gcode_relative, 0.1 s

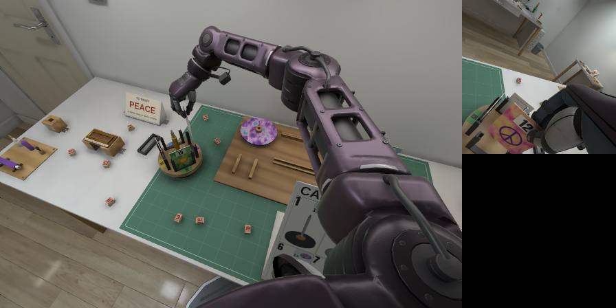R 585 -111 1007, 0 9 -100, -1 100 9, 0, tips 12 33 104, 20 44 105, 5 43 105, -9 35 48, -18 34 44. Base. Head -26 54. Camera 118 -33 1428, 53 -26 -81, -44 -90 0

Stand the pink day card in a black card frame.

G91 G1 X-0.1 Y0.4 Z-6.2 A0.0 B0.0 C0.4 S0.0
